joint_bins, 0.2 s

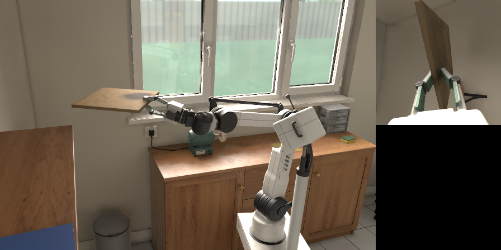R joints -25 -9 78 -115 45 18, 653 114 1401, 91 -29 30, 28 -9 -95, 13. Torso joints 24. Base. Camera 608 1462 1808, -9 -93 -36, -100 9 1

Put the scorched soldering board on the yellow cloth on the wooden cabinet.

128 128 128 128 128 128 0 128 79 117 108
